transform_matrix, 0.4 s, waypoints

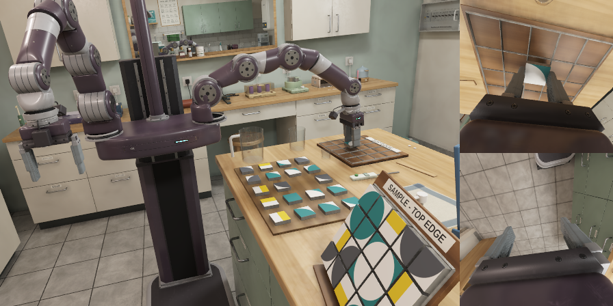R 423 -242 232, 0 0 -100, 0 100 0, 94. L 114 749 49, 1 8 -100, -100 -1 -1, 45. Base. Camera 1226 29 515, -92 18 -35, 22 97 -9
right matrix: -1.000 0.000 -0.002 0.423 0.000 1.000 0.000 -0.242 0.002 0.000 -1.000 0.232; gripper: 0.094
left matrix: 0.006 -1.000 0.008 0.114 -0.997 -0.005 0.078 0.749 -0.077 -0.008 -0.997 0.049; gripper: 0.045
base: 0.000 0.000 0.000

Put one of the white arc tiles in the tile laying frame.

right matrix: -1.000 0.000 -0.002 0.424 0.000 1.000 0.000 -0.243 0.002 0.000 -1.000 0.232
left matrix: 0.006 -1.000 0.004 0.113 -0.997 -0.006 0.083 0.750 -0.083 -0.005 -0.997 0.048; gripper: 0.039
